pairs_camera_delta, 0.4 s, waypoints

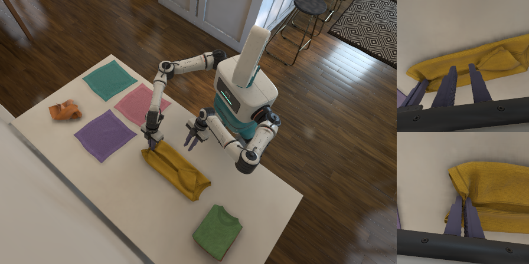R -274 92 1411, -16 64 75, 78 55 -30, 6. L -55 80 1322, -38 64 66, 65 69 -30, 25. Base. Camera 2128, 9 -47 -88

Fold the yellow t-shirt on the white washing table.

R: position x=+11 y=-9 z=-28 rotation rx=+0.0 ry=-0.2 rz=+1.9 grip=-2 | L: position x=+8 y=+2 z=+0 rotation rx=-2.5 ry=-1.1 rz=+3.6 grip=+39 | base forward=+0 left=+0 turn_left=+0.0
